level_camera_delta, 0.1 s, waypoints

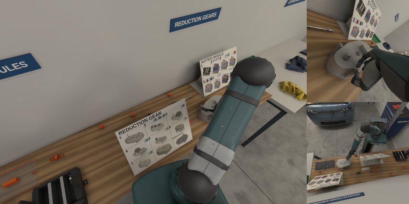R 407 776 535, 1 100 2, 55 -2 83, 4, tips 17 33 106, 20 60 108, 7 43 72. Base. Head -17 50. Camera 853, 0 76 64, 100 0 0

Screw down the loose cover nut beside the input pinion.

R500500500500500500496t494506500i505492499m500500500 B500500500 E502500
